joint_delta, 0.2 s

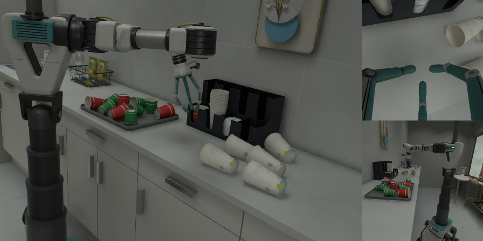R joints 81 114 -84 124 -106 94 9, 216 -574 1065, -8 -32 -94, -100 -1 9, 30, tips 0 -22 199, 19 11 199, -19 11 200. Torso joints 472. Base. Camera -1255 -539 1486, 95 0 -31, 3 -100 8

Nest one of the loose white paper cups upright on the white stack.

R552604445551458543711501t500500500i500500500m500500500 T501 B500500500
